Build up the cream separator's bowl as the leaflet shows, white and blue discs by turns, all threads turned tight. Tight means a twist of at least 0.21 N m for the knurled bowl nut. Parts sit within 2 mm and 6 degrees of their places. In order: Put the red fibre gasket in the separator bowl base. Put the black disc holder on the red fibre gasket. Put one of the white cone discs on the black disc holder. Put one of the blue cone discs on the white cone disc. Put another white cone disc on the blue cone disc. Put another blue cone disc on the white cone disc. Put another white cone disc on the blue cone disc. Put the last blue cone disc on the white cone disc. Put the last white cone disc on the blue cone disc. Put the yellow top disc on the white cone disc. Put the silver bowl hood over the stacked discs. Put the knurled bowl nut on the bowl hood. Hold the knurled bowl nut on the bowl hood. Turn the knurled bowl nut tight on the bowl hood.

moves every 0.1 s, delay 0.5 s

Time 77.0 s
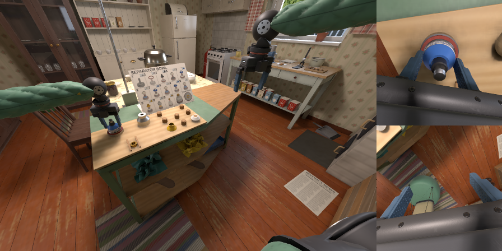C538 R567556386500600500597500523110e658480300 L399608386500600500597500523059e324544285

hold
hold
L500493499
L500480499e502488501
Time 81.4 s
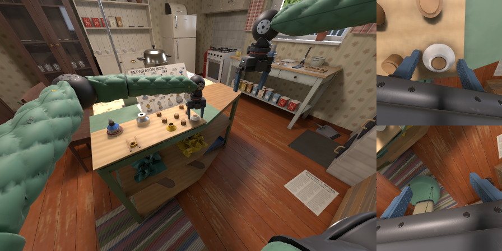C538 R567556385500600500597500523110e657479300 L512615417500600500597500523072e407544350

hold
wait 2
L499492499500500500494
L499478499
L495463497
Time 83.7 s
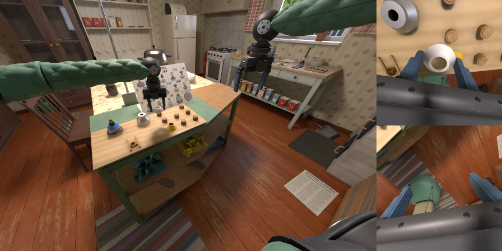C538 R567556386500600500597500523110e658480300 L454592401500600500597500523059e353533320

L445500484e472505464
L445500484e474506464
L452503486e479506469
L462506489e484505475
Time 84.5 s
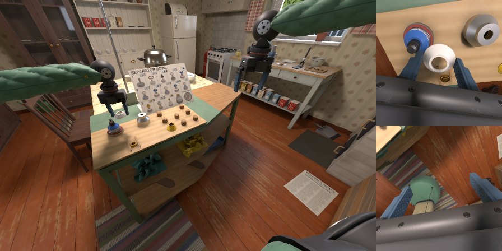C538 R567556386500600500597500523110e658480300 L407592388500600500597500523059e326537288

L500500499
L500506499
L500518499
L500525499
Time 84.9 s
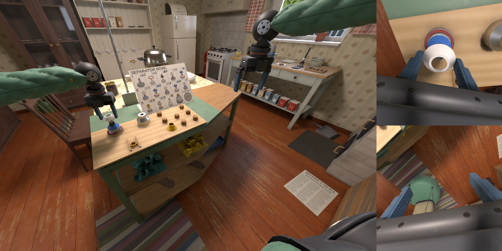C538 R567556386500600500597500523110e658480300 L399594386500600500597500523059e324538285

L499523499
L500520499
L500516499
L500512499
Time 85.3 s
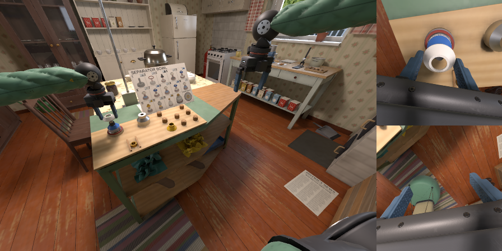C538 R567556386500600500597500523110e658480300 L399596386500600500597500523059e324539285

hold
L500502499
hold
hold
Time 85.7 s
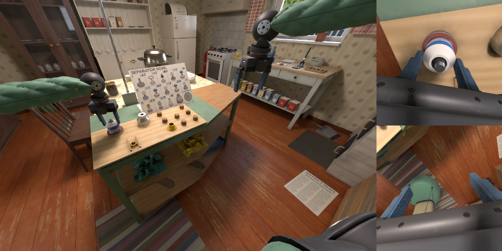C538 R567556386500600500597500523110e658480300 L399605386500600500597500523059e324543285

L500500499500500500513
hold
hold
hold
L500493499
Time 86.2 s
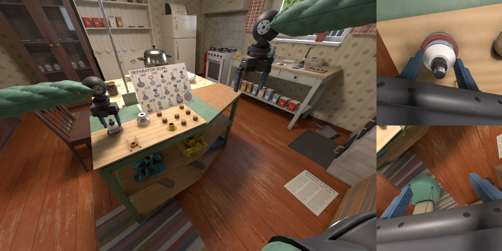C538 R567556386500600500597500523110e658480300 L399608386500600500597500523059e324544285

L500479499
L504468500e503485502
L512464501500498500500e507482508
L525471502500494500496e511484515
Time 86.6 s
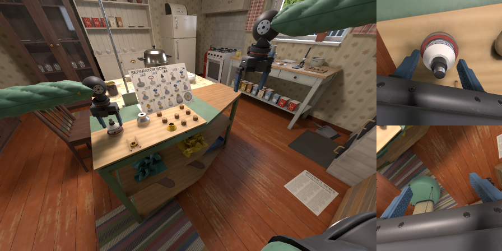C538 R567556386500600500597500523110e658480300 L399608386500600500597500523072e324544285

L537486503500488500500e516491524
L547497505500485500492e521493531
L552502506500484500500e524494534
L552503505500484499496e526495534
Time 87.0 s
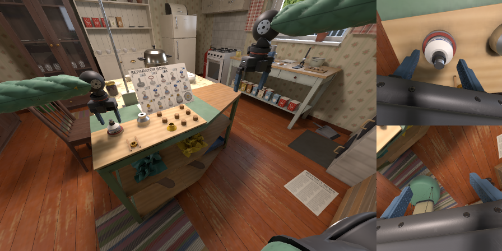C538 R567556386500600500597500523110e658479300 L400598386500600500597500523072e325538286

L553503504500484499500e528495534
L555503505500484500497
L554503505501484500500
L552503505501485499496
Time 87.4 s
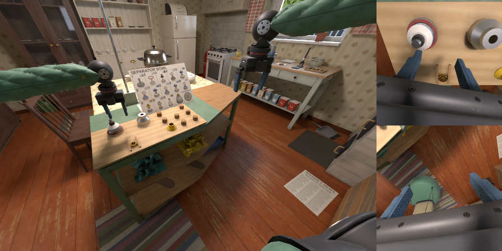C538 R567556386500600500597500523110e658479300 L417592388500600500592500540064e333534297

L553503505500485499500e536495533
L549503505500484500496
L544503504501483500500
L539508503501484499500
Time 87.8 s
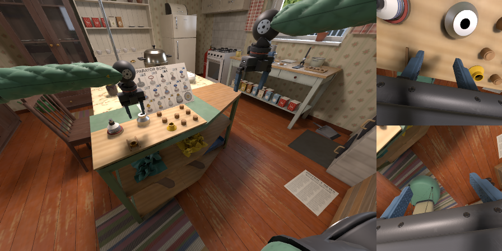C538 R567556386500600500597500523110e657479300 L440593391500600500580501561057e345532312

L537514503500489499500
L529520503500494500500
L518524501e516509513
L507520500
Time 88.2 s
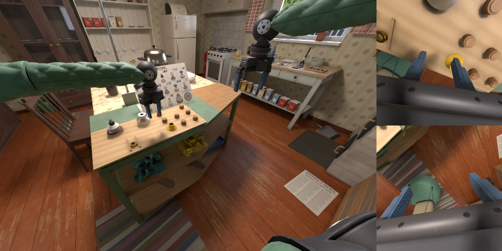C538 R567556386500600500597500523110e657479300 L462594393499600500563500577049e359530324

L502510499
L500503499
hold
hold
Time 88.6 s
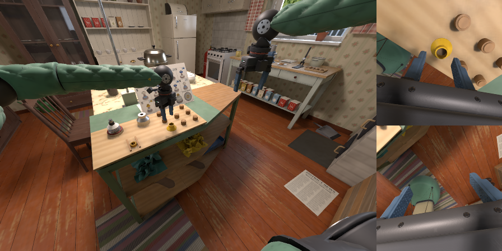C538 R567556386500600500597500523110e657479300 L476601395500600500551500586049e368533331

L499509499
L499518499
L499521499
L499517499
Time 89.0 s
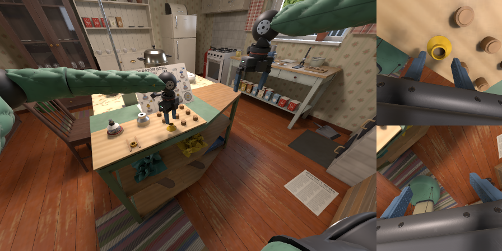C538 R567556386500600500597500523110e657479300 L477605395500600500551500586049e369534332

L499511499
hold
hold
hold
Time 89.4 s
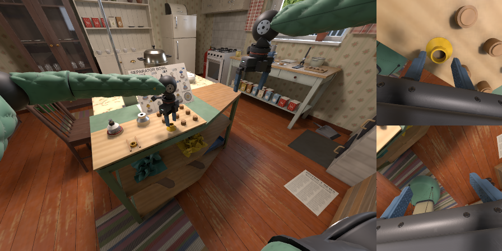C538 R567556386500600500597500523110e657479300 L477611395500600500551500586049e369537333

L499500499500500499478
hold
hold
hold
hold
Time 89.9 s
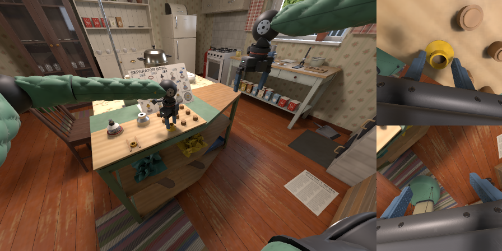C538 R567556386500600500597500523110e657479300 L477614395500600500551500586049e369539333

hold
L500492499500500500492
L500478499
L496463499e500480496
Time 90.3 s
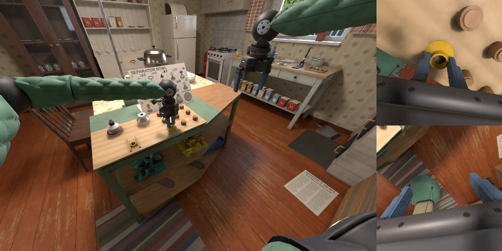C538 R567556386500600500597500523110e657479300 L477614395501600500551500586032e369539333

L491452498
L480453496
L466461494
L453475494
L446487493e466497472
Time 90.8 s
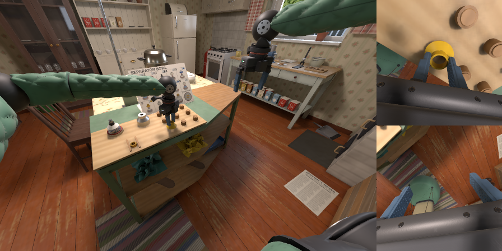C538 R567556386500600500597500523110e657479300 L476605395500600500551500586032e368534331

L445497493e467499471
L444500492
L443501492
L442501492
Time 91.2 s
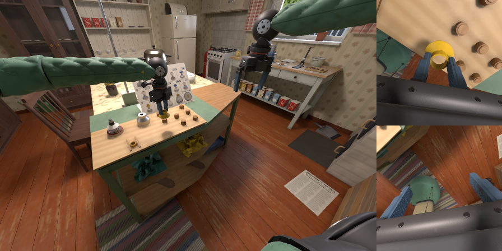C538 R567556386500600500597500523110e657479300 L463588393501600500551499586032e358527323

L444501493e472507469
L444501493e474504468
L445500492
L445500492
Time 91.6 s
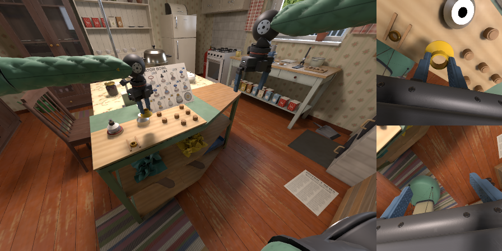C538 R567556386500600500597500523110e657480300 L440587391501600500551499586032e343528309

L450502493
L462506495
L477507497e493503489
L489504498
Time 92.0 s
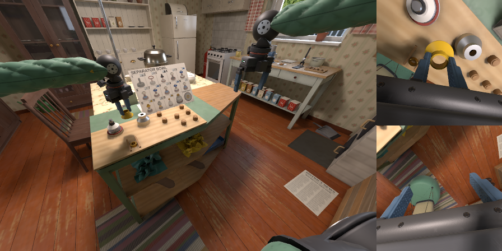C538 R567556386500600500597500523110e658480300 L416588388501600500551499586032e331531294

hold
hold
hold
hold
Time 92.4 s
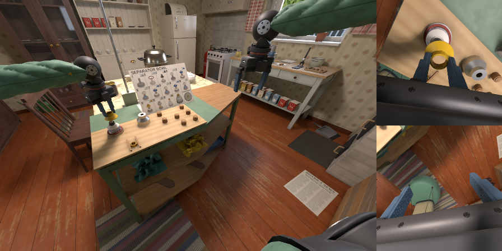C538 R567556386500600500597500523110e658480300 L400589386501600500551500586032e325534284

L500511499
L500521499
L500524499
L500518499
L500514499
L500511499
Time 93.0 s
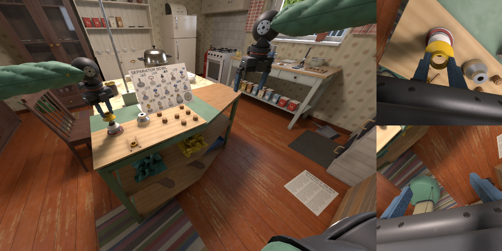C538 R567556386500600500597500523110e658480300 L399590386501600500551500586032e324535284

L500510499
L500509499
L500506499
hold
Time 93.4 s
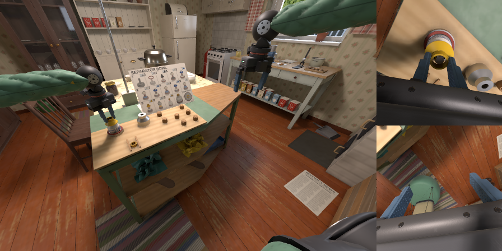C538 R567556386500600500597500523110e658480300 L399598386501600500551500586032e324538284

hold
L500501499500500500516
hold
hold
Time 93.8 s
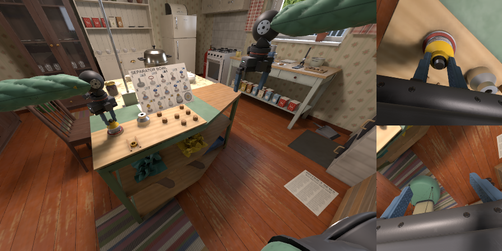C538 R567556386500600500597500523110e658480300 L399602386501600500551500586032e324540285

hold
hold
hold
L500492499e502495502
L500477499e502487500
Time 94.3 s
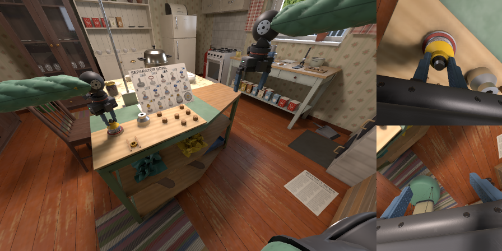C538 R567556386500600500597500523110e658480300 L399603386501600500551500586048e324540285

L507472504500497500503
L520479512500492500500
L531491520500486500506
L538499525500483500500
L541503527500481500503e529495540
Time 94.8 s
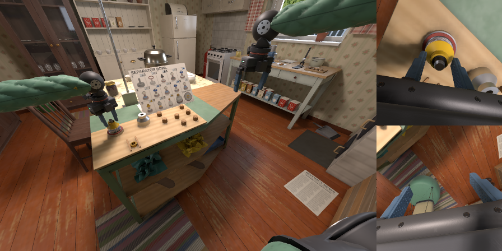C538 R567556386500600500597500523110e658479300 L399600386501600500551500586048e324537284

L540504525501481500500e530495538
L535503522501482500503e528496533
L529505519500482500500
L525507516500486500500
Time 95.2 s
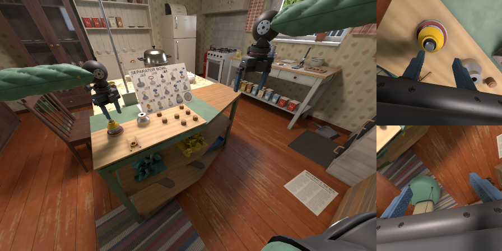C538 R567556386500600500597500523110e658479300 L408593392501600500538500592054e332534296

L521512514501493500500
L514512509
L506507503
hold
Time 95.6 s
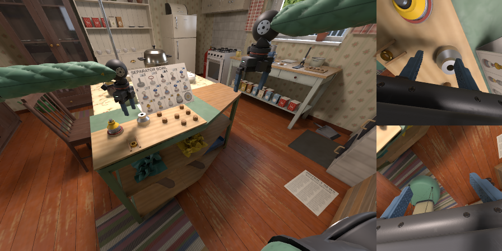C538 R567556386500600500597500523110e658479300 L425594403500600500511500599060e343532309

hold
hold
L500508499
L499516500
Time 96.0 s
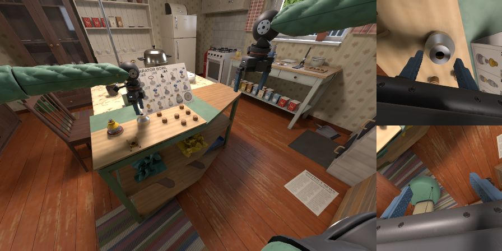C538 R567556386500600500597500523110e658479300 L432598408500600500502500600060e348533315

L499520499
L499516499
L500510499
hold
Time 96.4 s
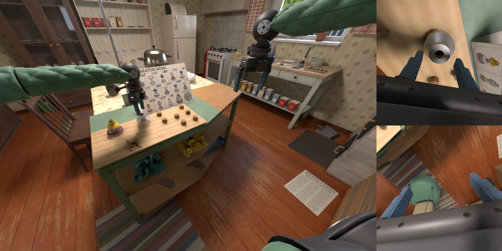C538 R567556386500600500597500523110e658480300 L432599408500600500502500600060e348534315

hold
hold
L499500499500500500478
hold
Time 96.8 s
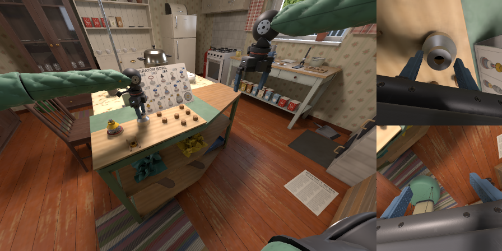C538 R567556386500600500597500523110e658480300 L432606408500600500502500600060e348537316

hold
hold
hold
hold
L499492499
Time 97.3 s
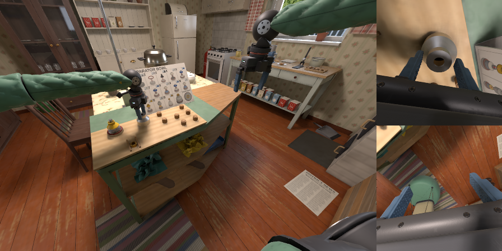C538 R567556386500600500597500523110e658480300 L432606408500600500502500600054e348537316

L499478499500500500490e503487500
L498463497
L494452494
L485451489
L473459482
L464473475e476491470
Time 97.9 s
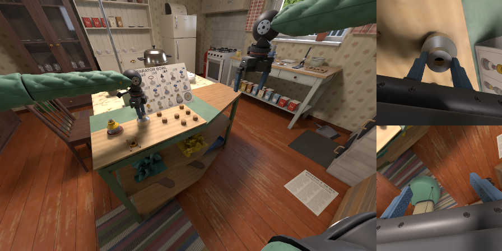C538 R567556386500600500597500523110e658479300 L432604408500600500502500600045e348535315

L457485470e471496464
L455495468e470503462
L454499468e471506461
L460504472e476508466
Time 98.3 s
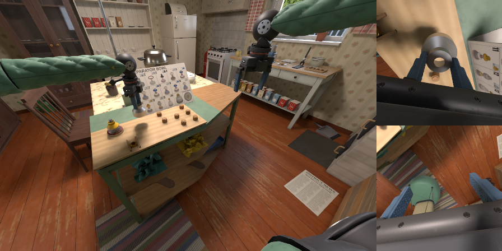C538 R567556386500600500597500523110e657480300 L428585405500600500502500600045e343527309

L470508479e483509476
L483509488e491508488
L492505494e497503496
hold
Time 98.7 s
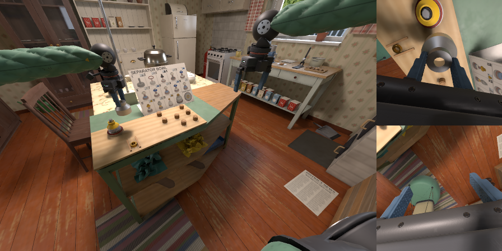C538 R567556386500600500597500523110e658480300 L410579393500600501502499600045e331527291

hold
hold
L500515500
L500529500
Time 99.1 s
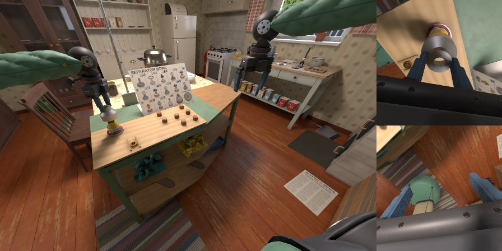C538 R567556386500600500597500523110e658480300 L399582386500600500502500600045e325530284

L499537499
L499534499e500512504
L500525498e500509503
L501515499e500505502
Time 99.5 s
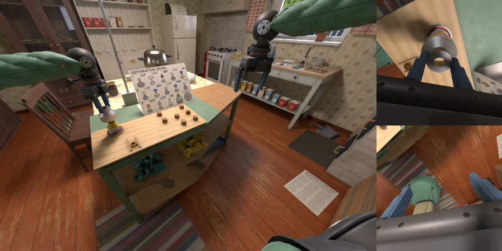C538 R567556386500600500597500523110e658479300 L399582386500600500502500600045e325530284

L500510499
L500509499
L500506499
hold
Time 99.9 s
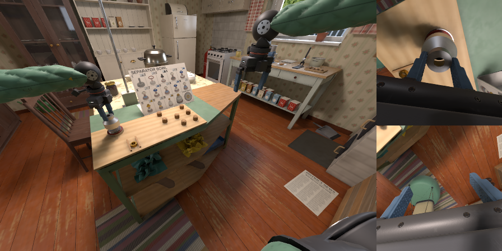C538 R567556386500600500597500523110e658479300 L399597386500600500502500600045e325536284

hold
L500501499500500500515
hold
hold
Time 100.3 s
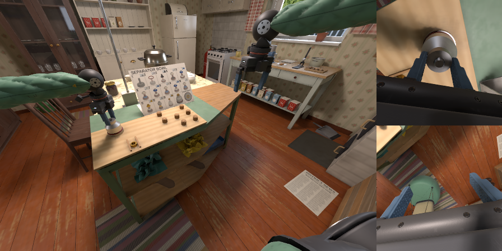C538 R567556386500600500597500523110e658480300 L399601386500600500502500600045e324537285

hold
L500492498
L502478497
L509475493500496500500
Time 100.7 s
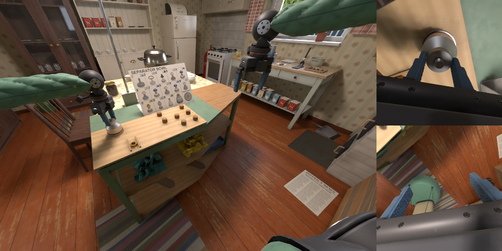C538 R567556386500600500597500523110e658480300 L399601386500600500502500600060e324537285

L518483486500490500497
L527494479500486500500e503493503
L533500475500483499500e504492504
L536502473500481499493
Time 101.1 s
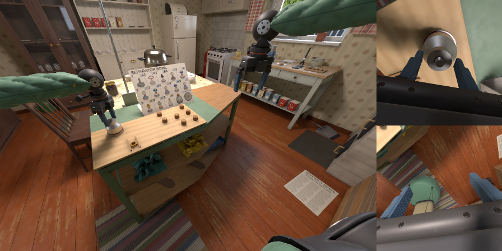C538 R567556386500600500597500523110e658479300 L400597385500600500502500600060e324536284

L537504472499481500500
L534506474499481500496
L529507478500481500500
L525512480500484499500
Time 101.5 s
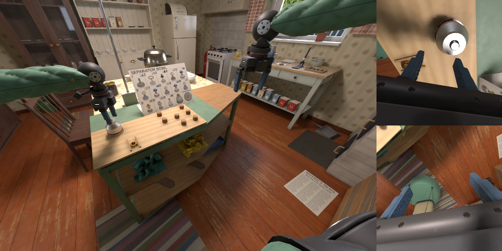C538 R567556386500600500597500523110e658480300 L410593378500600501483499599057e325532285

L525520480500488499500e507501511
L520527484500493500500
L512529490500497500500
L505524495
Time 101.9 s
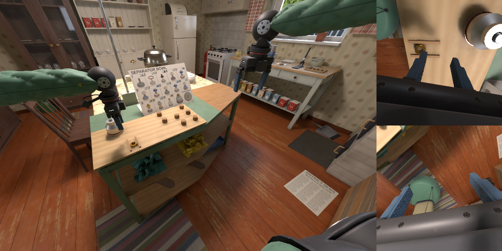C538 R567556386500600500597500523110e658479300 L424595367500600500456500590046e327530288

L502512498
L500503499
hold
hold
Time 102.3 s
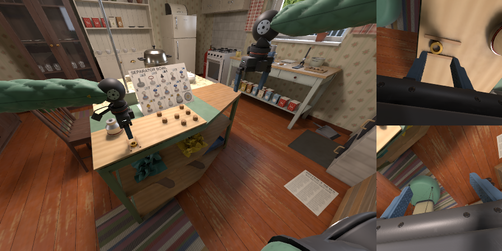C538 R567556386500600500597500523110e657479300 L433605361500600500445500584046e329533292

L499510499
L499520499
L499523499
L500519499
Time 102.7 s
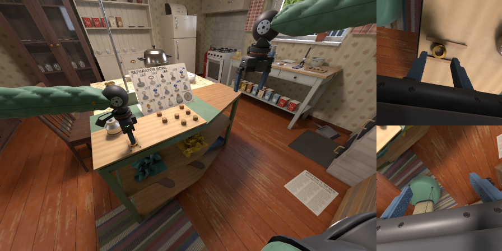C538 R567556386500600500597500523110e658479300 L433608361500600500445500584046e329534292

L500512499
hold
hold
hold
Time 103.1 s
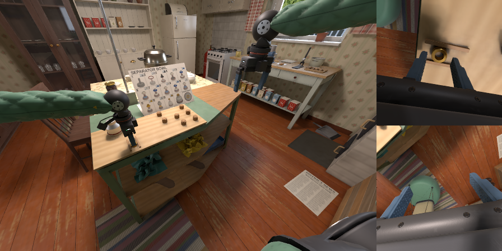C538 R567556386500600500597500523110e658479300 L433614361500600500445500584046e329538293

L500501499500500500476
hold
hold
L499500499
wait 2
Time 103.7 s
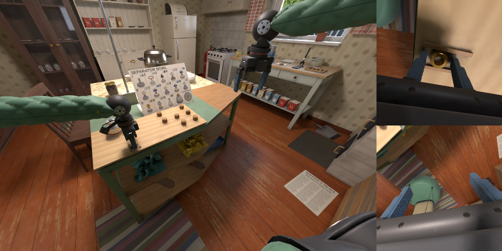C538 R567556386500600500597500523110e658480300 L433617361500600500445500584046e329539294

L500493499e502494501
L500480499e500489498
L498466500e500483495
L495457501e500480493
